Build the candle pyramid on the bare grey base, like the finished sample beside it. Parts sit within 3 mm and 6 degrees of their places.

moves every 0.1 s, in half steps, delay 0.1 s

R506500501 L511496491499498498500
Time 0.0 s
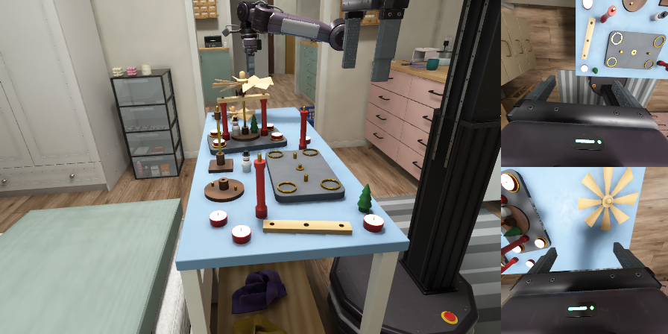C525 R498542553500600500491500600110e587509537 L539517369497600503499497600110e611419335

R515508509499500503500 L517492470496492498500
R533506507498498508500
R558506508498494515500
R579506511497492521500
R586508512496490524500
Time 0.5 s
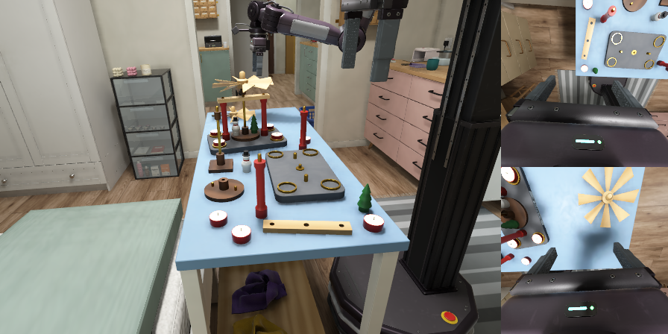C525 R509542555489599499487500599110e601514533 L540517366499600502497498600110e611418335

R580508510496490524500
R563508509496492517500
R544508505498494511500
R523506502
hold
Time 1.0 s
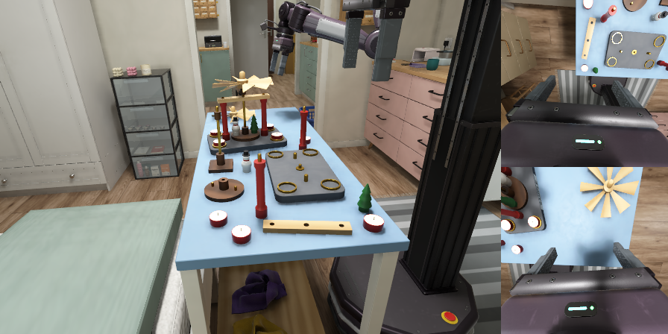C525 R524543557475597496481499598110e614517517 L540517366499600502497498600110e610418335

R504504502498500501500
hold
hold
hold
hold
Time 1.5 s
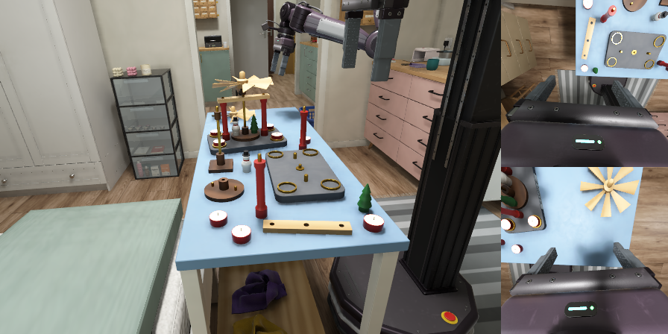C525 R524543558475597495481500598110e614517516 L540517366499600502497498600110e611418335

hold
R504506500
R504506500
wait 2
B500501500
B501509500
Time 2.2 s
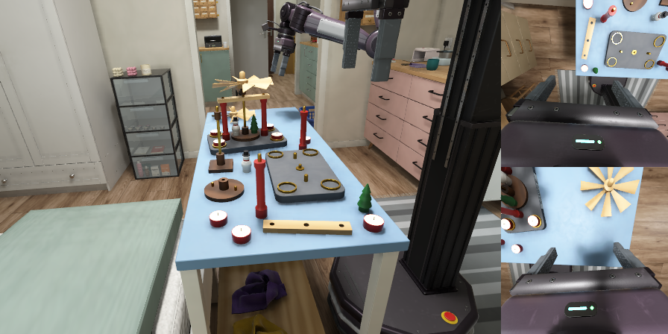C525 R524544557475597495481500598110e615517516 L540517366499600502497498600110e611418335

B503522500
L512500485 B506534499
B507543499
B507546499
B507544499
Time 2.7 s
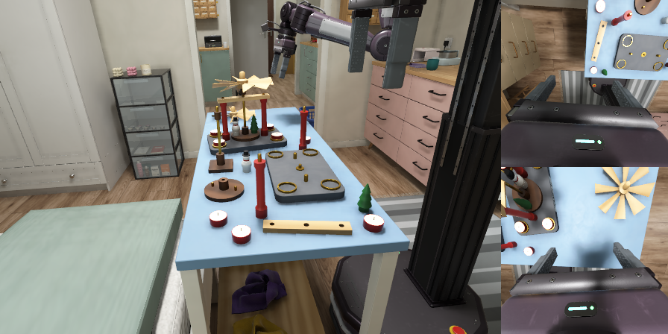C525 R523544541475597495481500598110e614517502 L538517350499600501497498600110e609418322

B506536499
B504524500
B501509500
hold
hold
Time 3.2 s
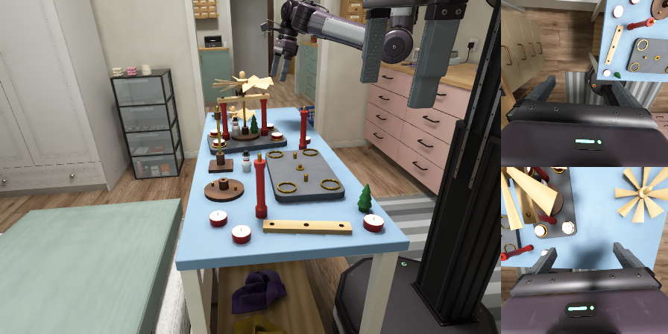C525 R522544527475597496482499598110e612517485 L537517336499600502497498600110e607418305

hold
hold
hold
hold
hold
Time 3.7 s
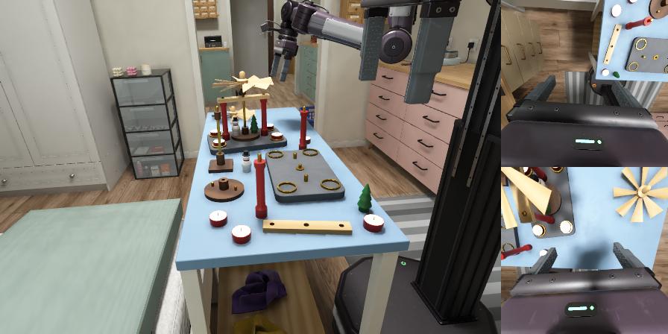C525 R522543527475597496482500598110e612517486 L537517336499600502497498600110e608418306

hold
hold
R505504504500500500500 L510498494
R506514501e467512523 L511510491e442486525
R504530500e465530523 L512526490e444504524
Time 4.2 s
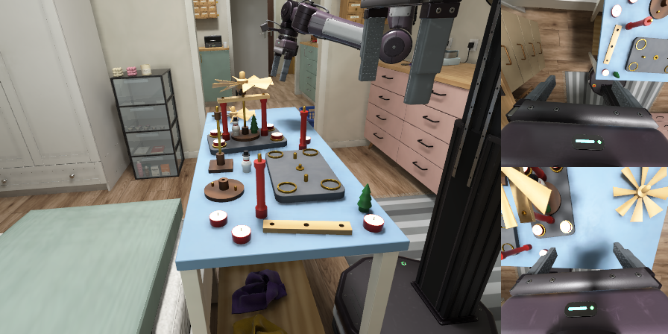C525 R522544528475597496482499598110e612517486 L537517337499600502497498600110e607418305

R502546499e464540518 L512540490e442516525
R500554500e463540512 L509548492e440518524
R503552501e463538512 L510546494e440516524
R503544501e466538517 L510538494e444514524
R503542501e467538519 L512536492e444514524
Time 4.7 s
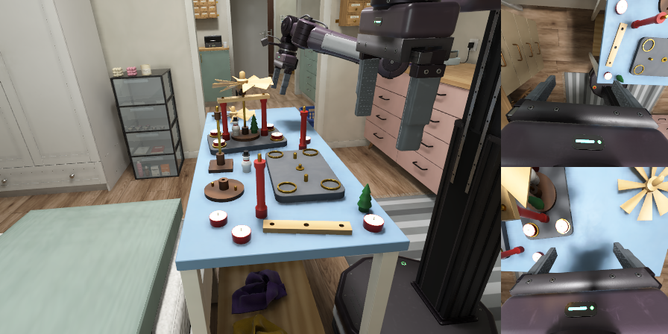C525 R522557528475597496482499598110e612530485 L537531336499600502497498600110e607431306

R503542501e467538519 L512536492e444514524
R502542499e467538519 L510536494e444516524
R502542499e467538519 L509534492e446516523
R503534501e468538525 L509528492e449514523
R503520501e468528528 L510514494e451502524
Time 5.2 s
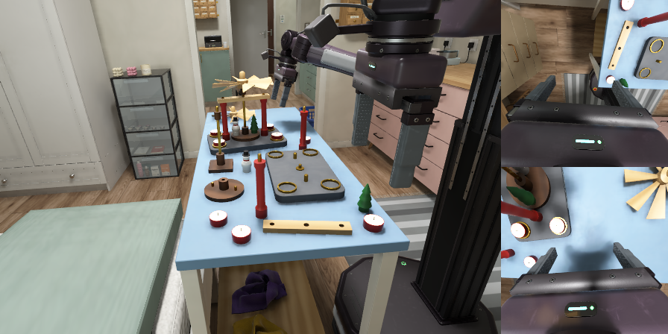C525 R522567528475597496482499598110e612538485 L537541336499600502497498600110e606439306

hold
hold
hold
hold
hold
R500502500
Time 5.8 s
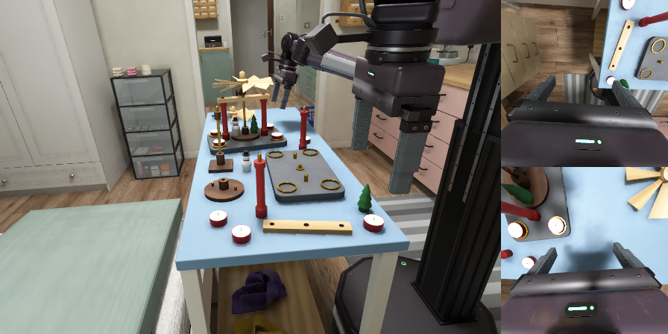C525 R522568528475597496482499598110e612542487 L537542336499600502497498600110e607443306

R493496500502498503500
R481488500506498506500
R464476499511496510500
R447464498516494514500e448496526
R435450494518492517500e443494527
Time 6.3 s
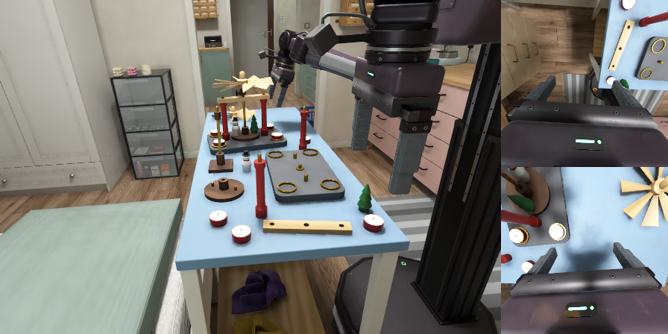C525 R517565528471596501480493598110e611542489 L537542336499600502497498600110e607443306

R419434485522492524500e438492530
R407418477524490530500e434490535
R399402460525486536500e428486536
R391382437524482544500
R387370409521478548500
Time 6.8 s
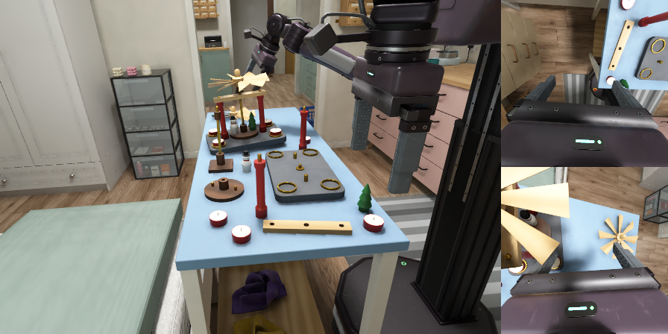C525 R494544523449584517476467591109e604541495 L537541337499600501497499600110e607443306

R395356380519474552500e414472543
R410350349514466555500e413466542
R430354317507456555500e404460528
R451366301500450548500e394452513
R467386305498450537500e388446496
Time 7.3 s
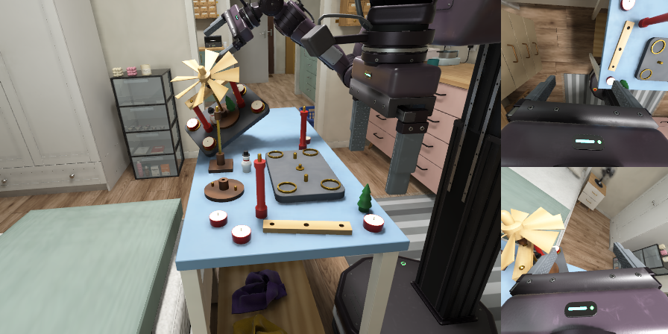C525 R466509487413548507472439574110e589535508 L536542337499600501497498600110e607443306

R479398319497454528500e387442480
R485448336501456516500e397438480
R489466353505458511500e403430486
R495484370509460506500e409422487
R503498386513462501500e417416489
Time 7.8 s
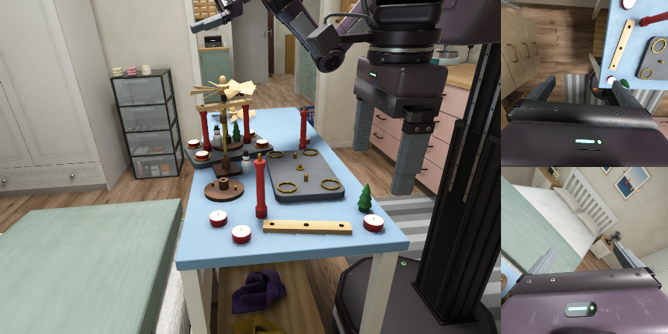C525 R459488437409527468458429557110e567521511 L537542336499600502497498600110e607443306

R511510405517464496500e425410491
R513522428518468491500e432406491
R515532450514472484500e441406490
R521540465511476476500e450406489
R528548480509482470500e459406488
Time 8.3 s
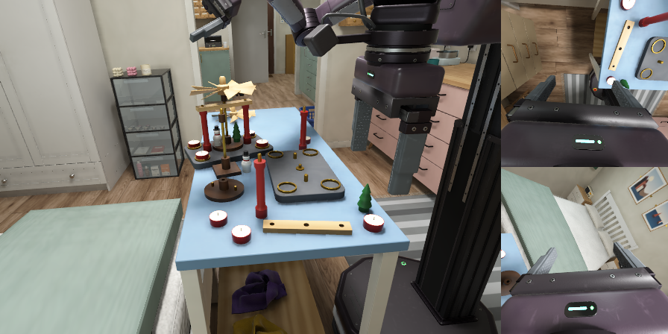C525 R461493413425538446440426530110e551499514 L537542336499600502497498600110e607443306

R534554497507488462500e466410484
R534556519506496458500e473416484
R529554541507504455500e479422482
R524548560509512454500e485428484
R522540576510518456500e487430480 Le444476524
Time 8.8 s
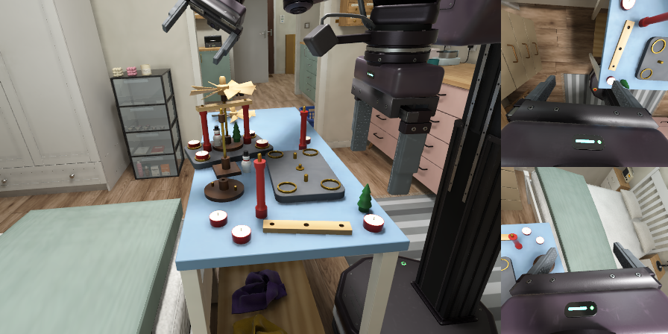C525 R468508415448565444416450520110e546475519 L537542336499600502497498600110e607443306

R526532581509522459500e490436478
R527522583508526461500e491444475
R528516582510528463500e491450470
R528510577508528469500e491460470
R530506569506526472500e490462466
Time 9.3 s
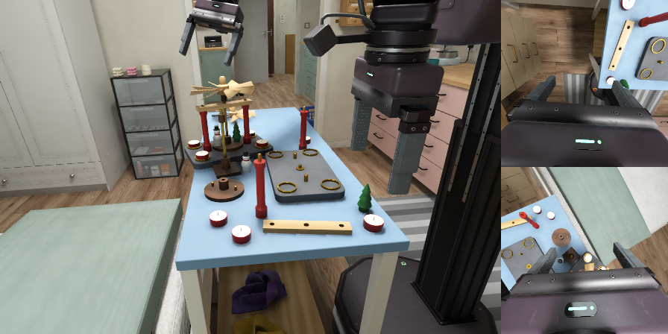C525 R470516438466586461410482540110e549457524 L537542337499600502497498600110e607443306

R530504562505524475500e486472464
R528500551506520480500e484478460
R528502539505516482500e482480457
R527502528503512486500e479488456
R525502517502508492500 L511496491
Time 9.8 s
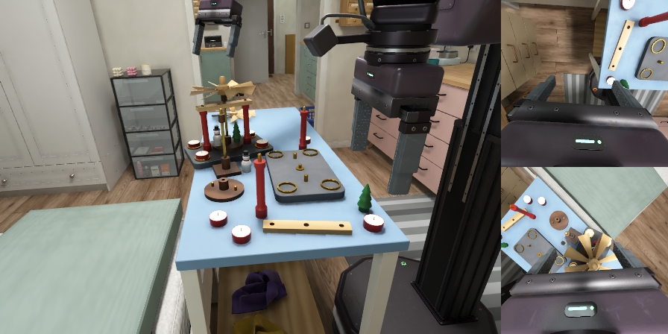C525 R473515457476593473422499563110e553447527 L537542337499600502497498600110e607443306

R523506507
R521508496502496496500
hold
hold
hold
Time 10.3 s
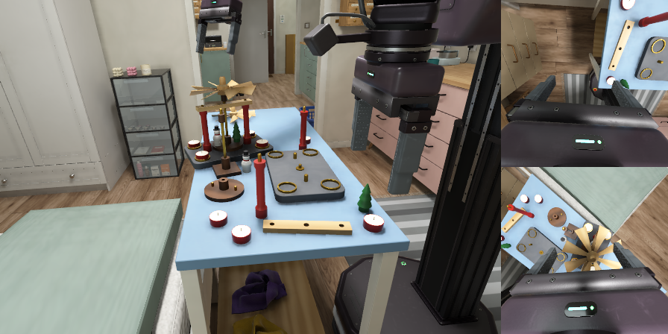C525 R474514460478594474425500566110e553446527 L537542336499600502497498600110e607443306

hold
hold
R522506493
R525506494
R522506493
hold
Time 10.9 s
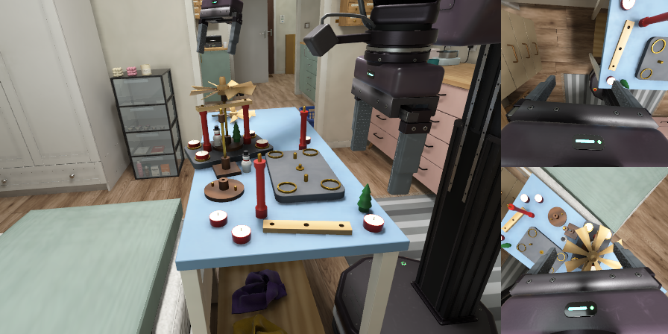C525 R474514460478594474425500566110e554446528 L537542336499600502497498600110e607443306

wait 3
L512496490
L514494484498496501500
L515492479498494501500
L515492476498494501500e456468521
L518490472498492501500e461464520
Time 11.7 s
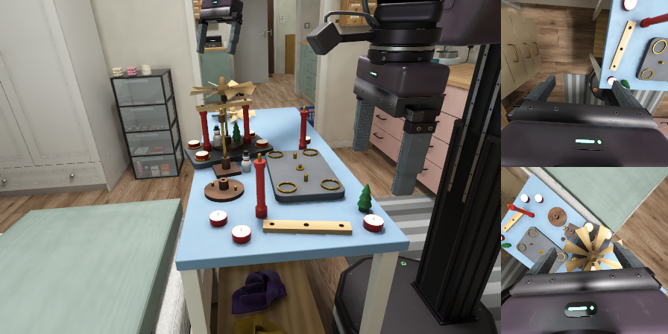C525 R474514460478594474425500566110e553446527 L537541335498600501495498600110e610444305

L519488466498490504500e467466519
L515482464497490507500e473466517
L510472463498490508500e476460518
L504464462499488513500e480454520
L498458461499488517500e485448521
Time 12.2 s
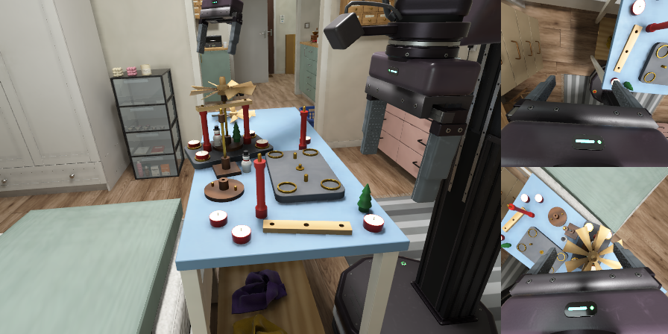C525 R474514459478594474425500566110e553446528 L539540329496600501490499599110e615444304

L497454462499488517500e487450520
L508464464500488514500e490464514
L517476468501488513500e490486506
L525488472502488511500e492504498
L539506480505490504500e489526490
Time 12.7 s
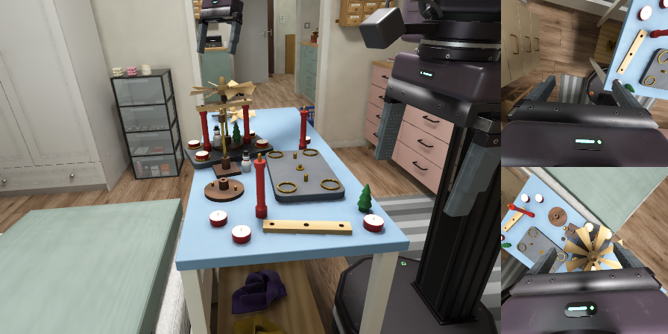C525 R475514459478594474425500566110e553446527 L543540324491600503481495598110e624440305

L551524491506492498500e488552481
L553536502507496496500e482576476
L528524513507500503500e482600471
L508510516506502510500e480606472
L516518521506504506500e473612472
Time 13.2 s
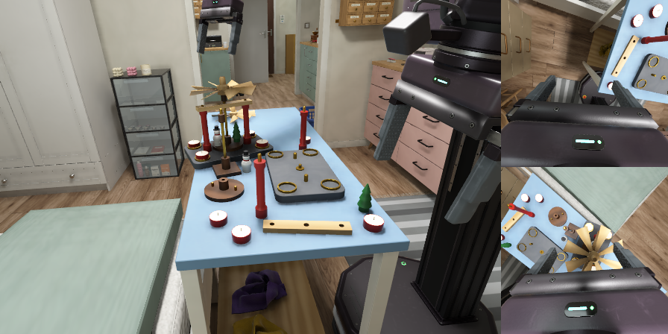C525 R475514459478594474424500565110e553446527 L542541325484598510478487597110e628443305

L502516532505506508500e461626473
L489510538505508508500e455624474
L487510546507510507500e441622478
L487510551507510507500
L482504557505514508500
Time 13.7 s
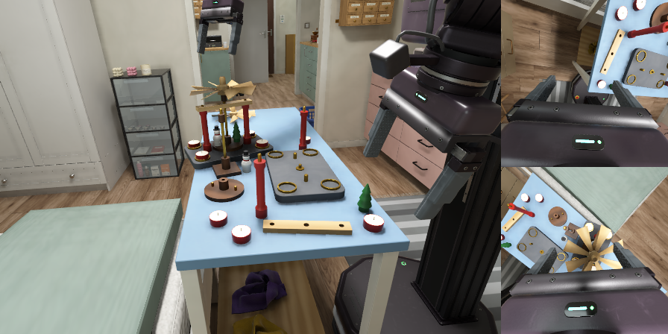C525 R475514459478594474424500565110e553446527 L542547336483596520483477596110e629455302

L485504557504516507500
L483500556504516507500e421600496
L484496553502516506500e417584501
L482492554498518508500e412568504
L485492550497520507500e410554508
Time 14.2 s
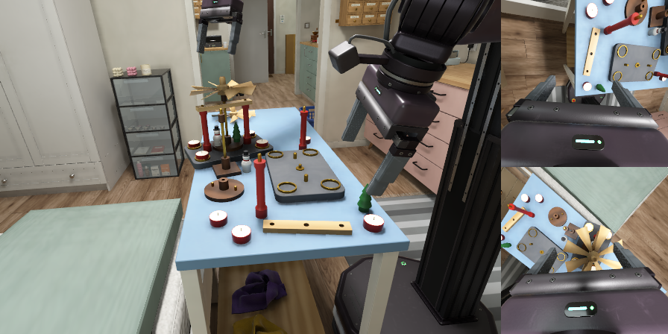C525 R475514459478594474425500566110e553446527 L536547354481594528501472596110e619469300

L486490545497520507500e409538511
L488490541495518508500e407522514
L489490535493518507500e408514516
L491488530492518505500e409508518
L493488526490516506500e415502519
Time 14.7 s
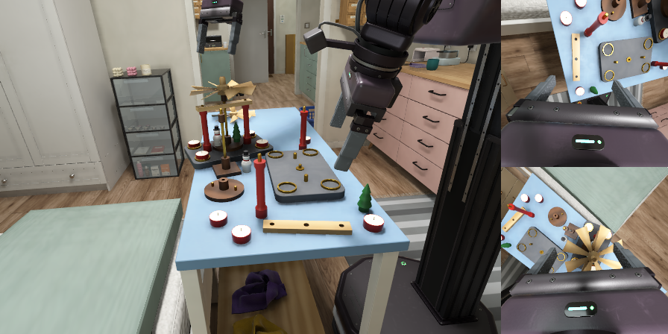C525 R474514459478594474425500566110e553446527 L532544366481595526521478595110e608471302

L494488520490516506500e422496519
L494490516490514506500e425488520
L495490510489512505500e428484520
L495490508491512504500e433488522
Re471508455 L498492504491510504500e437486521
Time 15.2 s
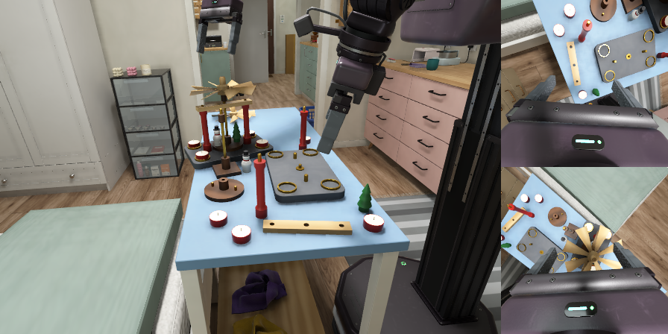C525 R474514460478594474425500566110e553446527 L529541371479596519535489593110e599467303

L499492503491508504500e442486521
L498492501491508504500e441486523
L500494500492506503500e446482523
L500494500494504502500
R521506491 L502494499496504500500
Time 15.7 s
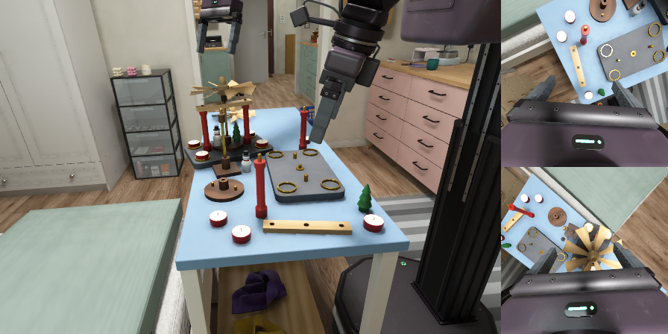C525 R474514460478594474425500566110e553447527 L527539371477597513542498591110e595463305

L504498500498504501500
L504500500498502501500
hold
hold
L504500502
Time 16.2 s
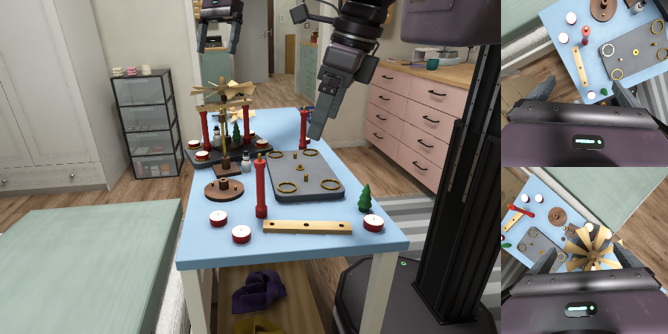C525 R475514459478594474425500566110e554447527 L527538371477597511544500590110e595462305

hold
L507500503
L508500502
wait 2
L508502502500500500460
L524512501500506500460
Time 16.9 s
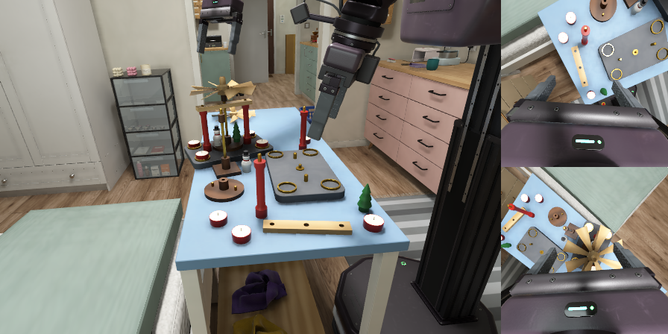C525 R475514459478594474425500566110e554447527 L527538371477597511544500590110e595462305

L542526499500514500460
L564542497500522500500e507514496
L582556495500528500500e516514495
L587562494502528499460
L581568496502526499470
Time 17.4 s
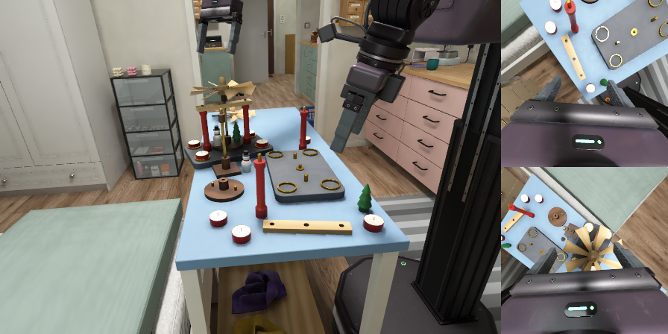C525 R474514460478594474425500566110e553446528 L540547371479597515558500582082e605465302

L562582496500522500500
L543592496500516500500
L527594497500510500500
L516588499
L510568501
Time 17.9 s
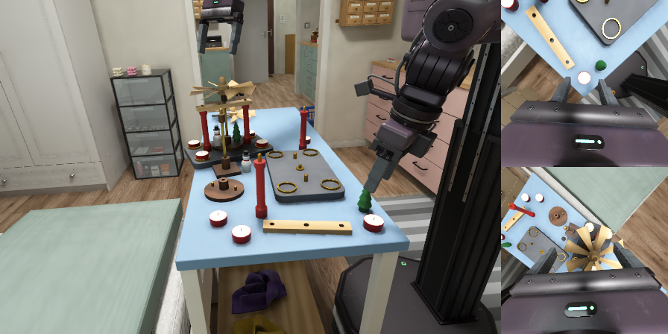C525 R475514459478594474424500565110e553446527 L554570370482597519571499570052e613471301

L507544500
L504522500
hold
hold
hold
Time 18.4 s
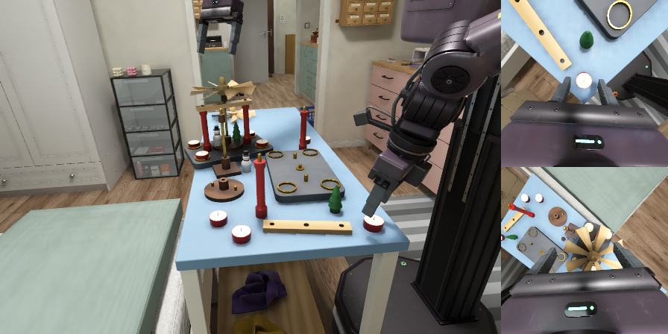C525 R475514459478594474425500566110e553446528 L555580370482597519571499570052e609474302

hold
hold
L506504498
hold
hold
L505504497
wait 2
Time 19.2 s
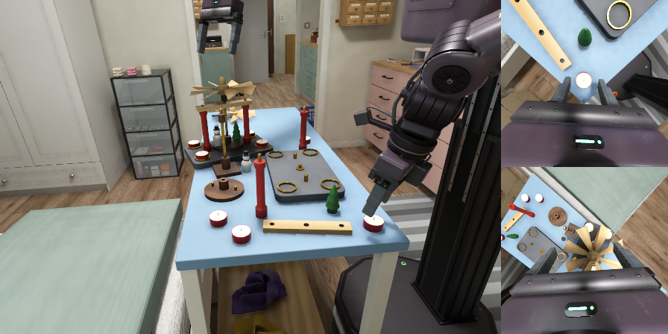C525 R475514459478594474424500566110e553446527 L555580370482597519571499570052e609473301

L504522500e444508512
L504540500
L504542500498502501500
L506536498500502500482
L506522498
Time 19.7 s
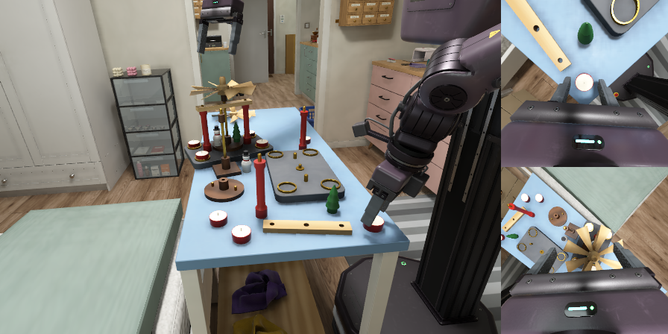C525 R475514459478594474424500566110e553446527 L555587370482597519572500570052e605476303

L506510498
L506506498
hold
hold
L504504500500502500496
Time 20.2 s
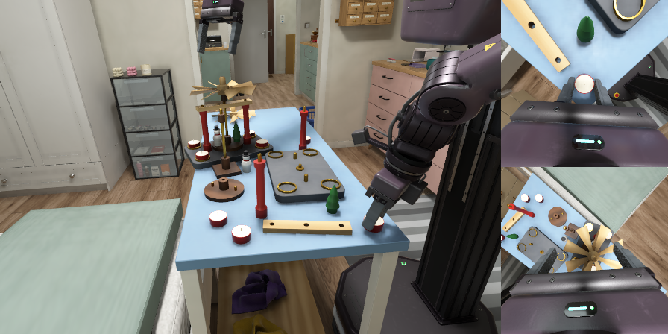C525 R475514459478594474425500566110e553446527 L555589370482597519572499570037e604476303

hold
R518508491501498497460 L504500500
R518518476501502497460 L504482500
R520530457500506500460 L498460504
R520546435500510500500 L474450515
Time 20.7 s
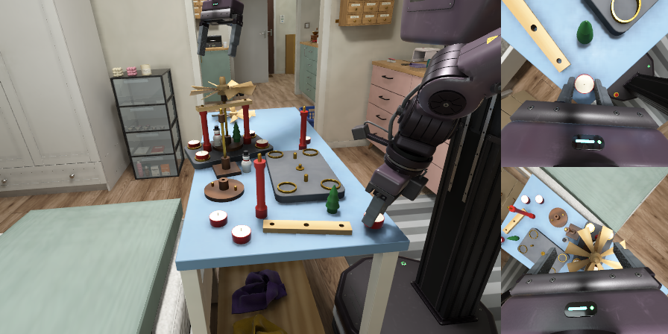C525 R475516456478594475426500568110e553447526 L555585370483597519572499569037e605475302

R518556420502516499500 L447450529
R516562414502518499460 L430468547e380500539
R514562415500520500460 L431488563e365506556
R516560418500520500468 L459496581498500501500e375514564
R518558420500520500500 L494496594e391518567
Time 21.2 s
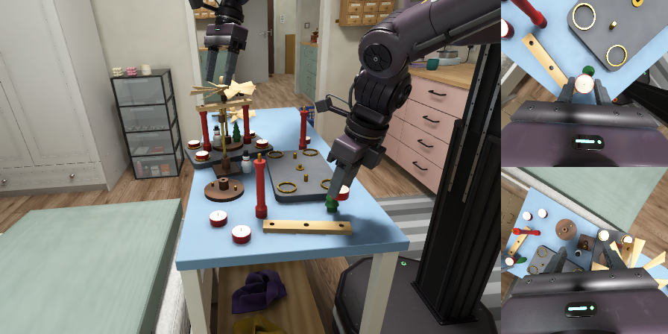C525 R476533432473594480441500581069e543455508 L538576385483597519572499569037e585475310

R522560419500518500500 L517504594e406522568
R525566420500516500500 L528516582
R524578430499514498500e488556384 L523528554
R525588443501510497500 L511530524
R525598458502504499500 L506522506
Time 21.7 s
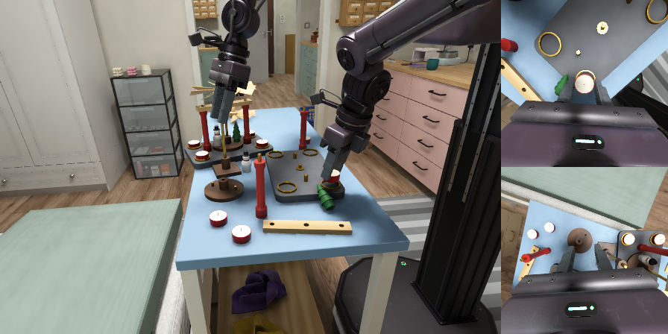C525 R478552413470594486456500590038e539465487 L542580403482597519572500569037e570480322

R529602467499502498500
R530598476
R532588484
R535568487e517550437 L504502502
R537546488
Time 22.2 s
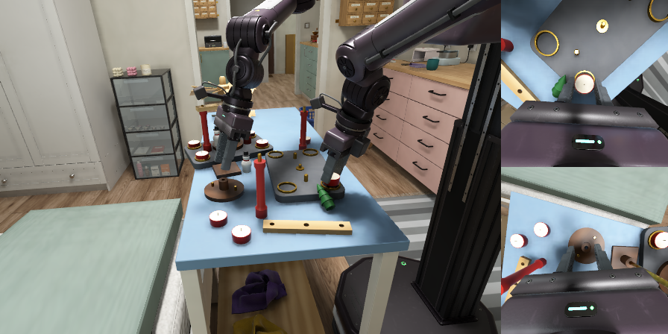C525 R478575409469594487459500591038e540478479 L542581402482596519572500569037e571481321

R536522486
R542512487500490496500
hold
R544506486
hold
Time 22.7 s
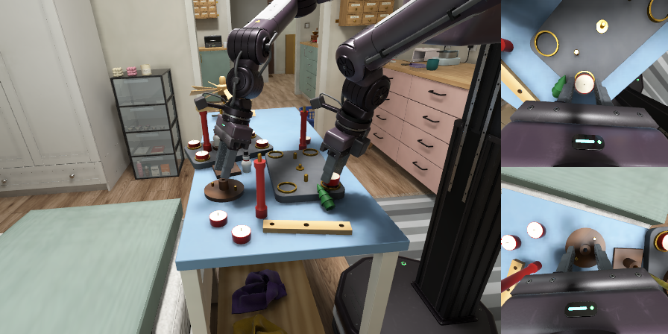C525 R477578409469594486459500591038e540480478 L542581402482596519572499569037e571481321

hold
hold
R544504484 L504502502
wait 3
L504504502
L504506502
L504508502
